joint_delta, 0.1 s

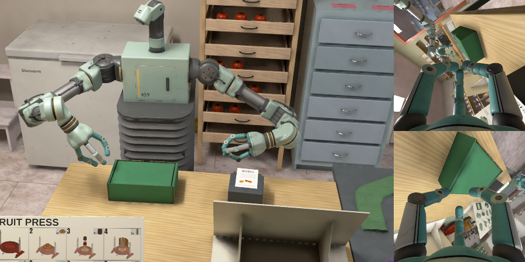R joints 74 40 -50 92 -115 111 106, 532 -144 947, 2 59 -81, 2 81 59, 44, tips 0 -30 146, 26 15 146, -26 15 147. L joints 14 60 -1 100 -73 93 85, 417 288 926, 13 -97 -22, -3 22 -97, 7, tips 0 15 143, 8 -5 142, -8 -5 142. Torso joints 247. Base. Camera 1977 223 1938, -86 -2 -51, -4 100 2

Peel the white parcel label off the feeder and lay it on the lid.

R500500500500500500500501i500500501m500500501 L474505505364541609330518t500505503i509494505m490494505 B500500500
